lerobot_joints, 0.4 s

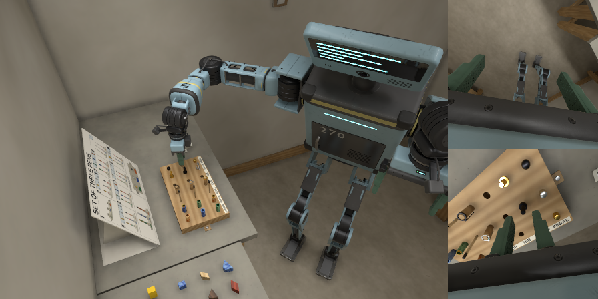R joints 109 87 -87 101 -91 86 -108, 414 -538 109, 0 0 -100, -85 -53 0, 28. L joints 142 34 -79 87 -68 116 -120, 483 193 412, 0 1 -100, 0 -100 -1, 110. Torso joints 412. Base. Camera 1069 91 988, -61 -40 -68, -53 85 -2
{"right_j1.pos": 108.9, "right_j2.pos": 86.9, "right_j3.pos": -87.2, "right_j4.pos": 100.8, "right_j5.pos": -91.1, "right_j6.pos": 85.9, "right_j7.pos": -108.1, "right_grip.pos": 25, "left_j1.pos": 142.2, "left_j2.pos": 34.0, "left_j3.pos": -79.4, "left_j4.pos": 86.7, "left_j5.pos": -68.1, "left_j6.pos": 115.6, "left_j7.pos": -120.3, "left_grip.pos": 100, "t1.pos": 412.5, "forward.pos": 0.0, "left.pos": 0.0, "turn_left.pos": 0.0}

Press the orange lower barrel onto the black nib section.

{"right_j1.pos": 110.5, "right_j2.pos": 72.4, "right_j3.pos": -86.0, "right_j4.pos": 94.3, "right_j5.pos": -91.7, "right_j6.pos": 88.7, "right_j7.pos": -100.2, "right_grip.pos": 25, "left_j1.pos": 142.2, "left_j2.pos": 34.0, "left_j3.pos": -79.3, "left_j4.pos": 86.7, "left_j5.pos": -68.1, "left_j6.pos": 115.6, "left_j7.pos": -120.3, "left_grip.pos": 100, "t1.pos": 412.2, "forward.pos": -0.1, "left.pos": -0.1, "turn_left.pos": 0.0}
